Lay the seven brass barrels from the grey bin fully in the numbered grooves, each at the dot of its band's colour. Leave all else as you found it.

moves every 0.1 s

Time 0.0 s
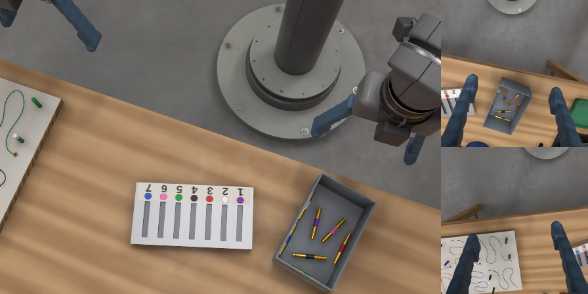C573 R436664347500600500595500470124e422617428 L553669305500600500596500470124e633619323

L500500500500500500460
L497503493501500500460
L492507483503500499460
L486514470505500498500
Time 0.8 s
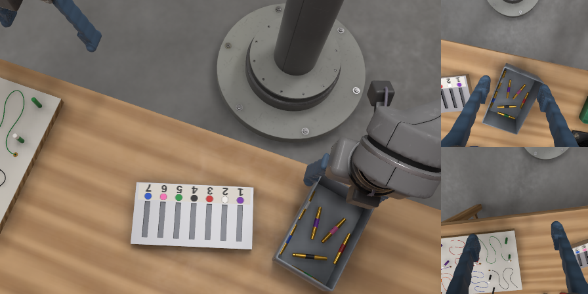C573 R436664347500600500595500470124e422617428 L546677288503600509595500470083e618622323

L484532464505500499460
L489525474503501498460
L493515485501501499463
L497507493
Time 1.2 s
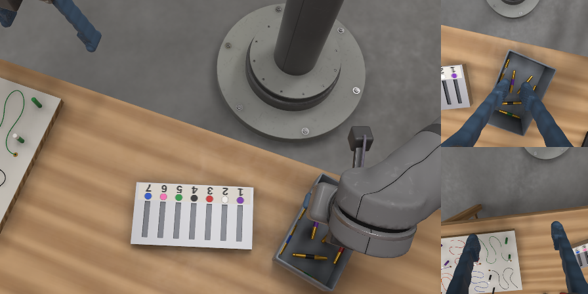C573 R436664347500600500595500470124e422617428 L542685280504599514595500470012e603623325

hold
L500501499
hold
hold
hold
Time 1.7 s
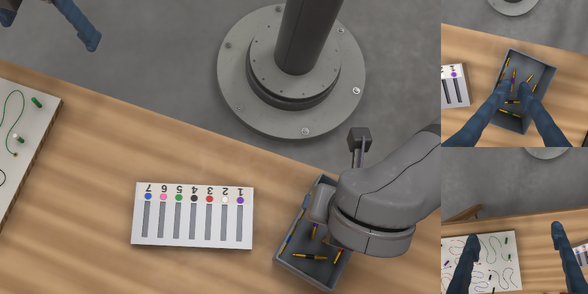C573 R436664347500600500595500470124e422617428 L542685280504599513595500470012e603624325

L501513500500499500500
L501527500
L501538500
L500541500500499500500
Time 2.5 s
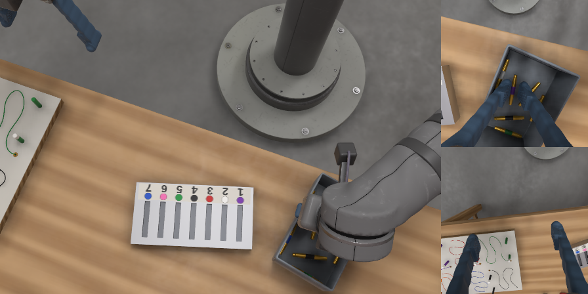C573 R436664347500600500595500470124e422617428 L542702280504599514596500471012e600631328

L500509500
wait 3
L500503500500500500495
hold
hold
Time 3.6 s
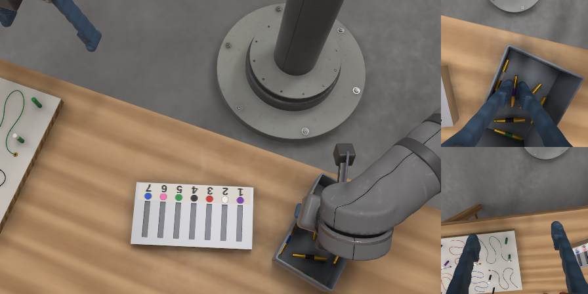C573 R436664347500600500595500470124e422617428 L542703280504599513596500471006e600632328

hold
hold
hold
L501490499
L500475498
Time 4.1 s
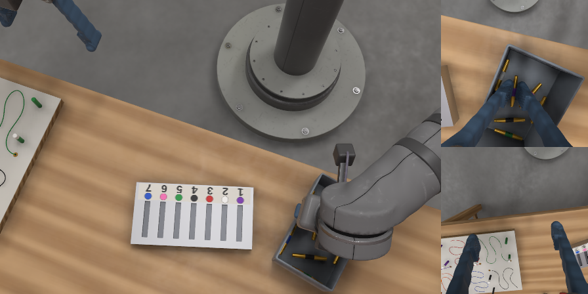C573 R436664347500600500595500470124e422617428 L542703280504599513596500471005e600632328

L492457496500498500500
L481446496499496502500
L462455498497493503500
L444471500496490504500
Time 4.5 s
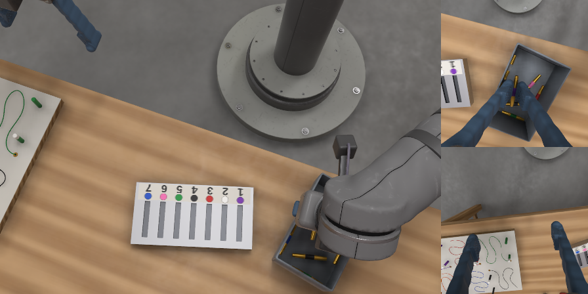C573 R436664347500600500595500470124e422617428 L539691279503599512596501473005e599625326

L432493502495488505500
L429510502494487506500
L438524502494487506500
L450531500493488506500
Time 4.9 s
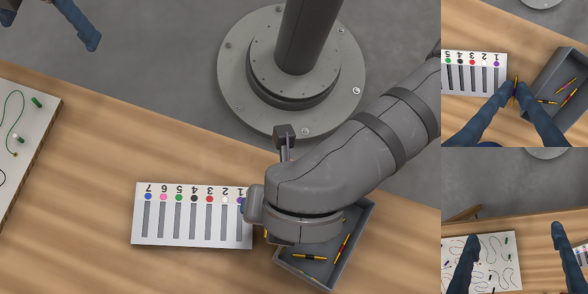C573 R436664347500600500595500470124e422617428 L517689280495600507599506487005e581621331

L468526499495491505500
L483517499
hold
hold
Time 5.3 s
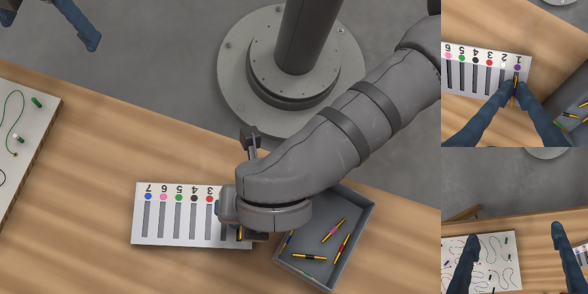C573 R436664347500600500595500470124e422617428 L509695280491600503599509494005e575623335

hold
L500500499499500500500
hold
hold
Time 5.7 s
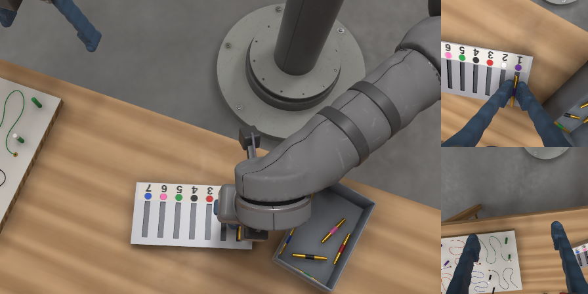C573 R436664347500600500595500470124e422617428 L508695280491600502599509494005e576623335

L500504500
L500507501
L499509501
L499508501
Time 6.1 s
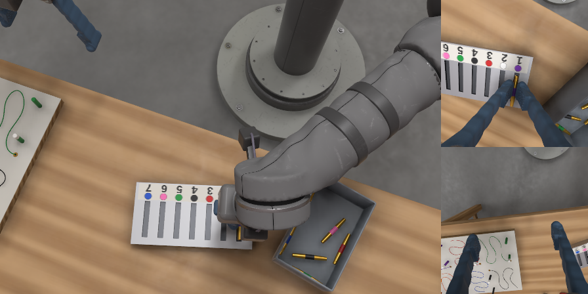C573 R436664347500600500595500470124e422617428 L508697280491600502599509494005e575624335

hold
hold
L500501500
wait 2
L500500500500499500508
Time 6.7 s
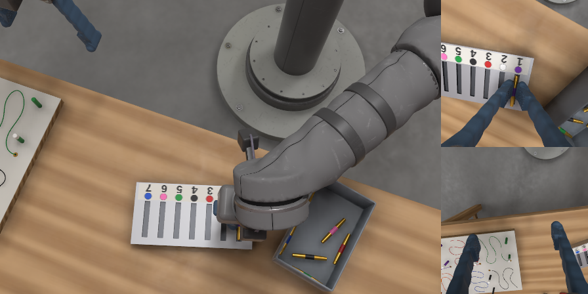C573 R436664347500600500595500470124e422617428 L508698280491600502599509494005e575624336

hold
hold
hold
hold
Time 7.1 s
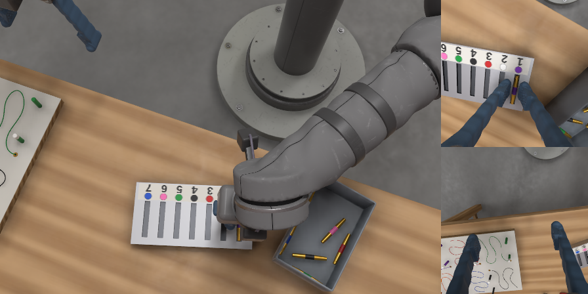C573 R436664347500600500595500470124e422617428 L508698280491600501599509495014e575624336

hold
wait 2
L504494498499505501500
L507488496499510501500
L510484495498517502500
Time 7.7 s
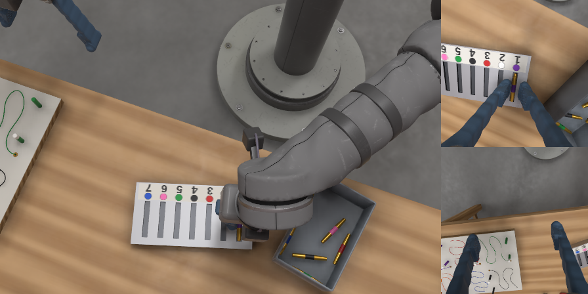C573 R436664347500600500595500470124e422617428 L510696279490600501599510489014e577624334

L510484495497521502500
L510484495496524503500
L511484494496525502500
L513485493496526502500
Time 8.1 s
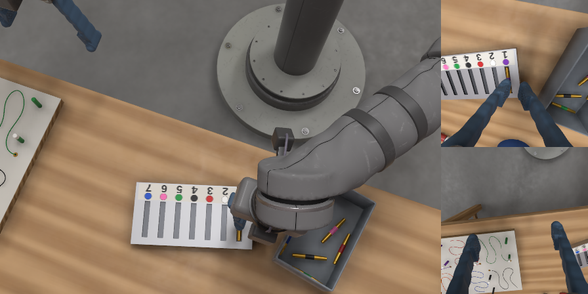C573 R436664347500600500595500470124e422617428 L512692278488599500594511468014e584625331

L514485493496526502500
L515487493496526503500
L516488492496525503500
L516490492496525503500
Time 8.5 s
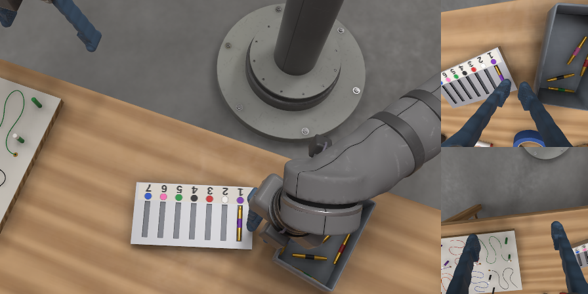C573 R436664347500600500595500470124e422617428 L517687275485599499579512440014e591626329

L517491491496525503500
L518494491496526503500
L518496491495526502500
L518498491495526502500
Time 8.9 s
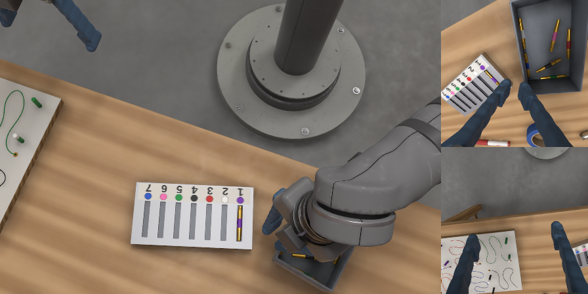C573 R436664347500600500595500470124e422617428 L523685272481598499559510420014e598627327

L518498491495525502500
L519499491496525503500
L519500491496525503500
L518500491496525503500
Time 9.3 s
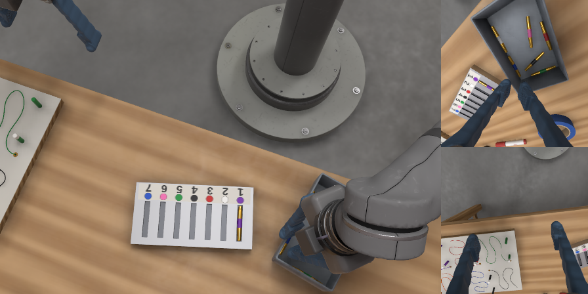C573 R436664347500600500595500470124e422617428 L529685269478598500535507407014e603628326

L516500492496525502500
L515500492496525502500
L513500493496526502500
L512500494495526503500
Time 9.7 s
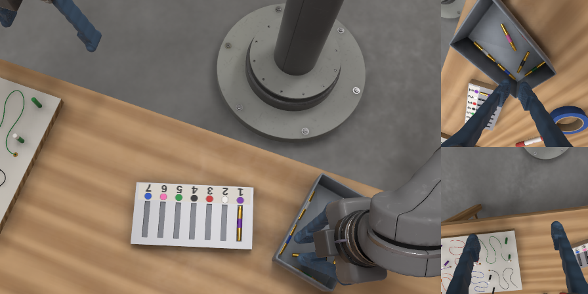C573 R436664347500600500595500470124e422617428 L533685267476597502508504400014e606628326

L510500495496524503500
L508500497497518502500
hold
hold
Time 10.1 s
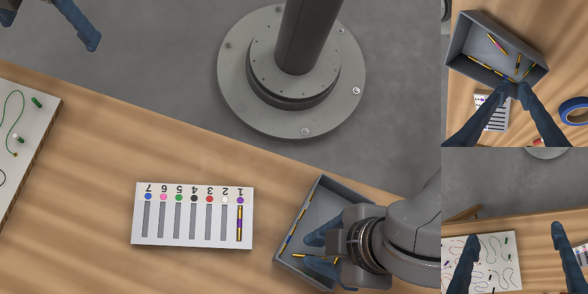C573 R436664347500600500595500470124e422617428 L535685266474597503489501401014e607629326

hold
hold
hold
L499513499
L499527499
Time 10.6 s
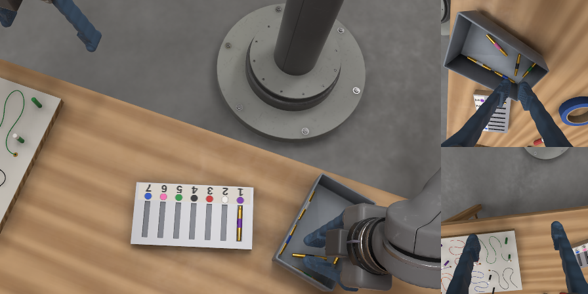C573 R436664347500600500595500470124e422617428 L535685266474597503488500401014e607629326

L499539499
L499541499
L499535500499500500500
L500528500
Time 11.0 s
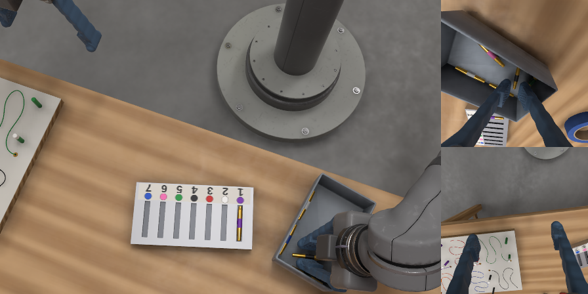C573 R436664347500600500595500470124e422617428 L535698266474597504488501401014e605633328

L500520500
L500515500
hold
L500504500
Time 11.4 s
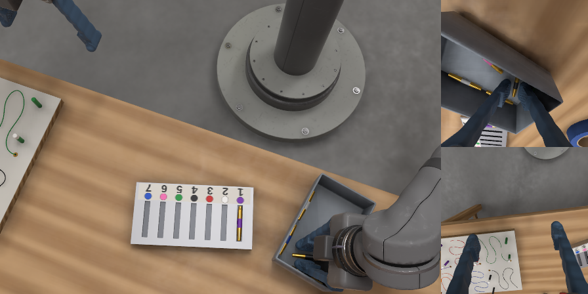C573 R436664347500600500595500470124e422617428 L535702265474597503488500401014e604635329

hold
hold
L500503500500500500493
hold
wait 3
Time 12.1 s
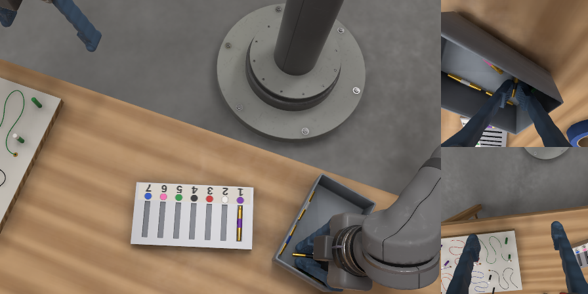C573 R436664347500600500595500470124e422617428 L535702265475597503488500401006e604635329

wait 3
L501490501500500500496
L501476503500499500500e512492495
L498460504500497501500
L494452505500493501509
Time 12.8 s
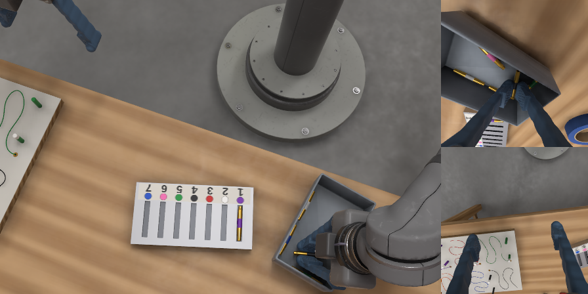C573 R436664347500600500595500470124e422617428 L535697266474597502489499401005e607634328

L487458507501487501500
L480469507501481501500
L474481507501477502500
L470491507500475502500
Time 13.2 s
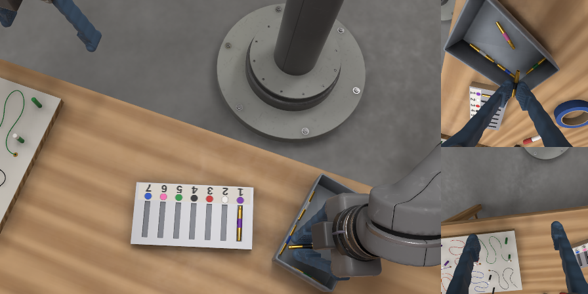C573 R436664347500600500595500470124e422617428 L530686268473596498506500400006e608631326

L469496507500474502500
L468498507500473502500
L468499506500473502500
L468499506500474502500
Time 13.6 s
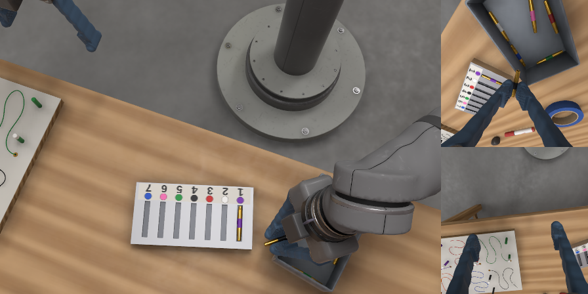C573 R436664347500600500595500470124e422617428 L520685270473596491534501406006e604631327

L468500506500474502500
L468499506499474503500
L469500506499473502500
L468500506499473502500
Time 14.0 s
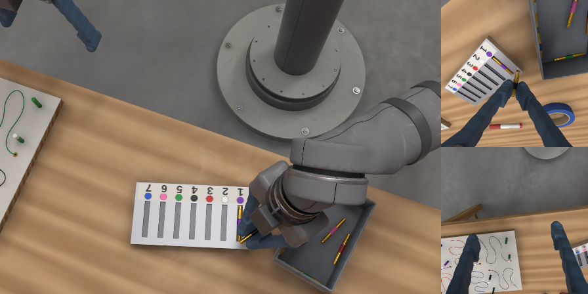C573 R436664347500600500595500470124e422617428 L511685272475595483559501420006e597631329

L468501506500473502500
L469503507500474502500
L470506507500474502500
L471509506499474502500
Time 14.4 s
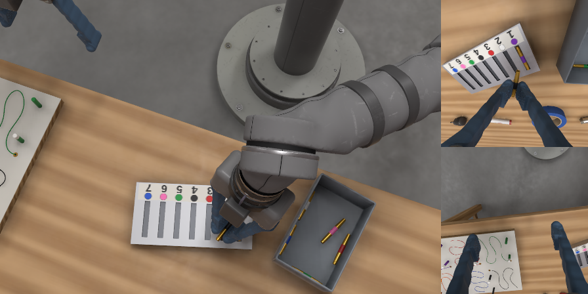C573 R436664347500600500595500470124e422617428 L502685274478595477578503437006e587629331

L473514506499473502500
L476517505499473502500
L480520505499473502500
L483520504499474502500
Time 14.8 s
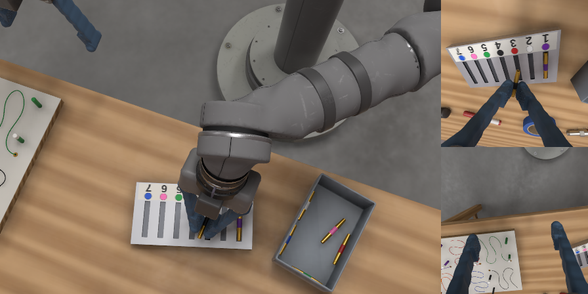C573 R436664347500600500595500470124e422617428 L494689276484594471592504462006e575628337

L486519503499474502500
L489516503500475502500
L493511502500482502500
hold
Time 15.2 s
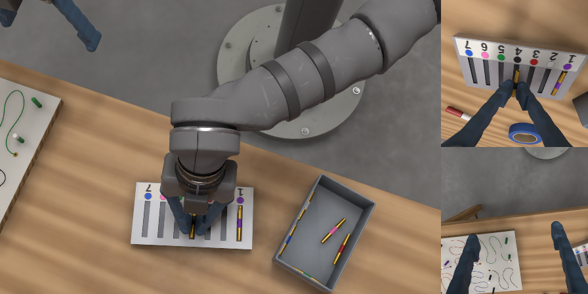C573 R436664347500600500595500470124e422617428 L489695277490594468599506489006e565627343

hold
hold
hold
hold
L500503500
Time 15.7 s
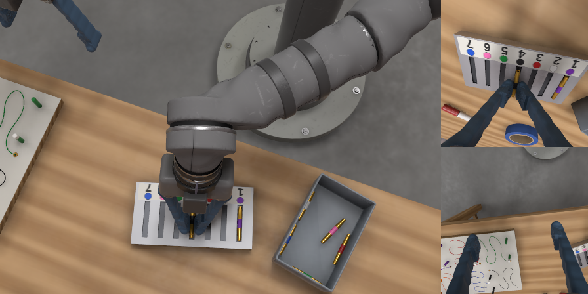C573 R436664347500600500595500470124e422617428 L489696277492594467600507494006e564627344

L500505501
L500505501
hold
hold
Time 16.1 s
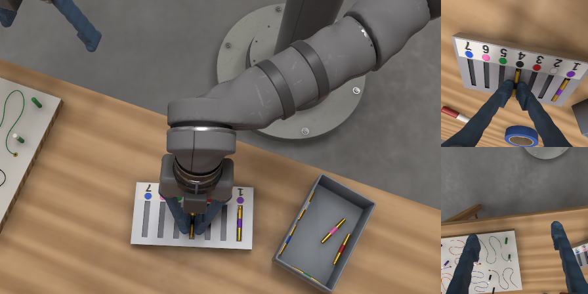C573 R436664347500600500595500470124e422617428 L489698277491594467600507494006e564627344

hold
L500500500500501500510
L500500500500501500508
hold
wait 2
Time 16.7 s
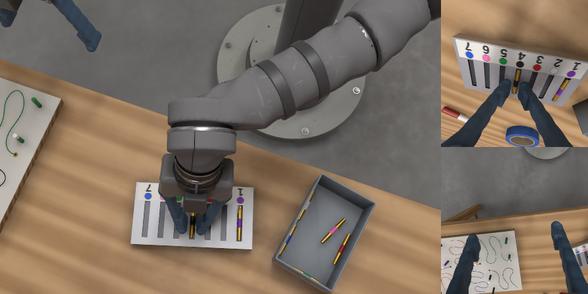C573 R436664347500600500595500470124e422617428 L489697277491594467600507493016e564627344

hold
L500497500
L500481500
L500465500
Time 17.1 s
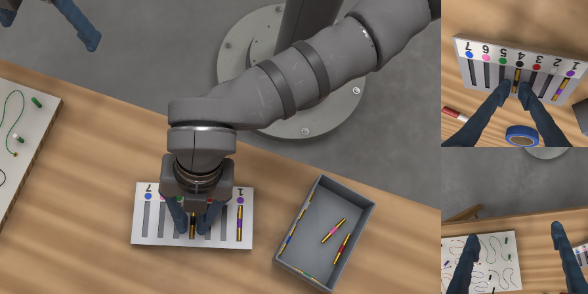C573 R436664347500600500595500470124e422617428 L489697277491594467600507494014e564627344

L500465499e507487490
L500477500
hold
hold
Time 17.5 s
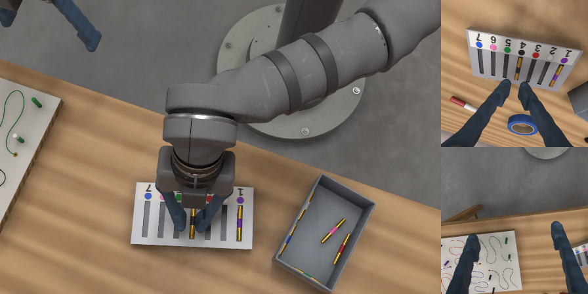C573 R436664347500600500595500470124e422617428 L489688277491594467600507493014e567624341

hold
hold
L514497499500504499522
L529493499500509498500
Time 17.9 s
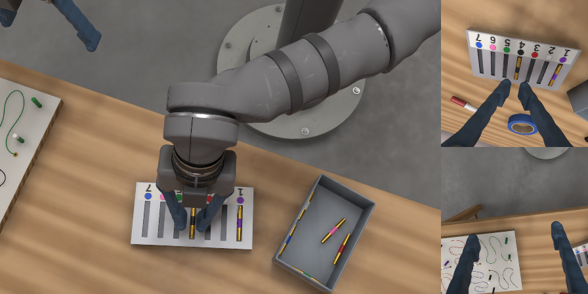C573 R436664347500600500595500470124e422617428 L490687277491594467599507492014e567624341

L547491499501516498500
L557490499502520497500
L563492500502523497500e577517474
L566494499502524496500
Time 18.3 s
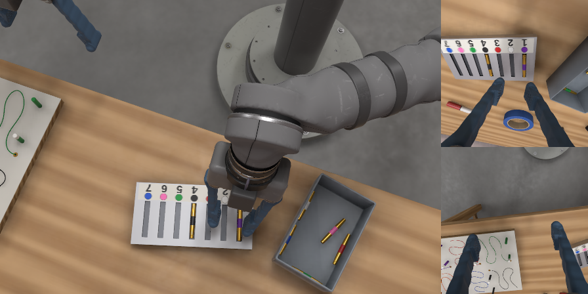C573 R436664347500600500595500470124e422617428 L507684277487594470596504472036e588631332

L567498500502525496500
L567500500502525496500
L567501500503525496500
L566501499503525496500
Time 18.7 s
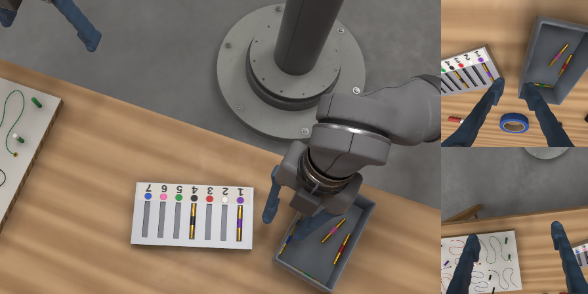C573 R436664347500600500595500470124e422617428 L528684276483595475585501447036e611635328

L561501500503525496500
L551501500502524497500
L535501500502517498500
L519501500501510498500
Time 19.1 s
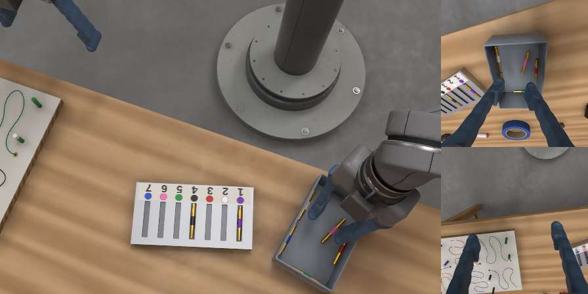C573 R436664347500600500595500470124e422617428 L543684276481596481571500429036e627636328

hold
hold
hold
hold
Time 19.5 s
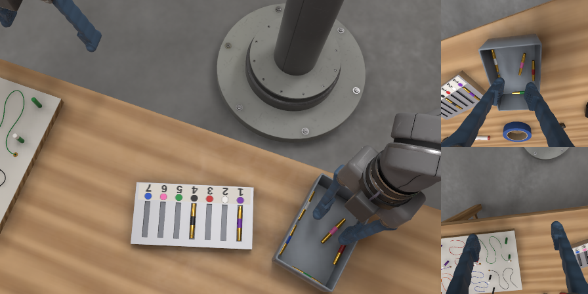C573 R436664347500600500595500470124e422617428 L544684276482597482569499428036e628635328

L499514500
L499527499
L499538500
L500539499
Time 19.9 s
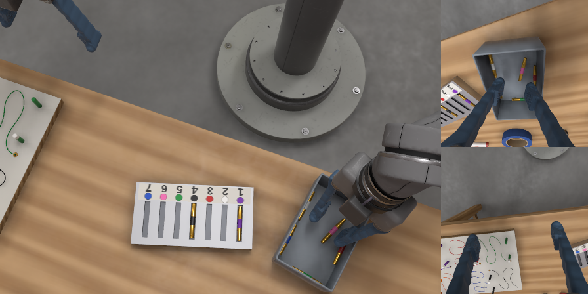C573 R436664347500600500595500470124e422617428 L544692276482597482569500428036e627638329

L500533500500501501500
L501526500
L501518500
L501512500
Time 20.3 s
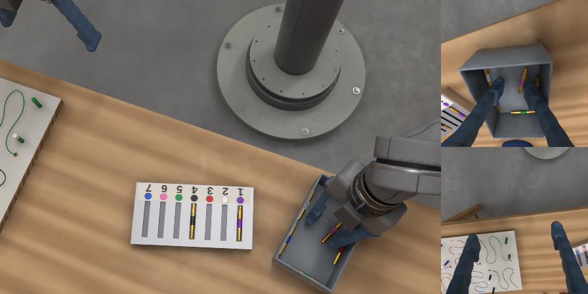C573 R436664347500600500595500470124e422617428 L544700276481597482568500427036e627642331

L500507500
hold
hold
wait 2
L500500500500499500476
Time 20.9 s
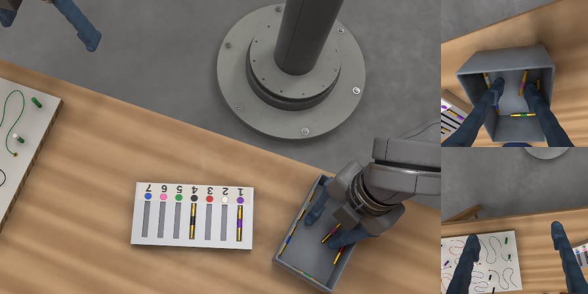C573 R436664347500600500595500470124e422617428 L544701276481597482568500427036e627643331

hold
hold
hold
hold
